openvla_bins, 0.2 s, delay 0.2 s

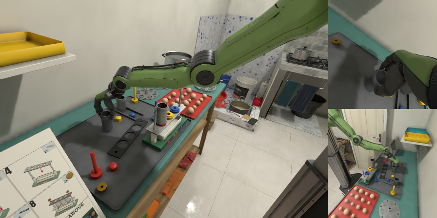R -253 23 758, -7 83 55, -86 -33 40, 46, tips 15 15 124, 24 77 125, 6 76 125, -10 41 61. Base. Camera 545, 7 -83 -55

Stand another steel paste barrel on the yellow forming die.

158 110 134 125 151 142 84 128 128 128 128 128 128 128 128 128 128 129 127 128 128 128
